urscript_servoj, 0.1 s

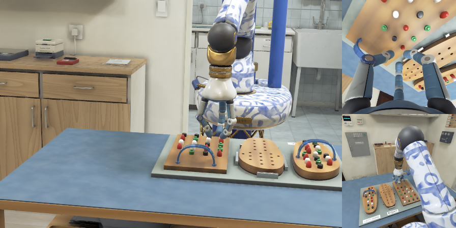R joints -9 41 -18 88 14 53 -122, 581 -31 893, 0 0 -100, -32 95 0, 25, tips 0 -21 147, 17 10 147, -17 10 147. Torso joints 516. Base. Camera 1938 19 1269, -96 -13 -24, -14 99 3
servoj([-0.1501, 0.7096, -0.3082, 1.5362, 0.2521, 0.9304, -2.1327])
rq_move(211)
set_thumb([0.000, -0.021, 0.147])
set_index([0.017, 0.010, 0.147])
set_middle([-0.017, 0.010, 0.147])
set_torso([0.516])
set_base([0.000, 0.000, 0.0000])

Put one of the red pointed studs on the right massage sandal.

servoj([-0.1501, 0.7129, -0.3061, 1.5417, 0.2531, 0.9213, -2.1329])
set_thumb([0.000, -0.020, 0.147])
set_index([0.018, 0.010, 0.147])
set_middle([-0.018, 0.010, 0.147])
set_base([0.000, 0.000, 0.0001])
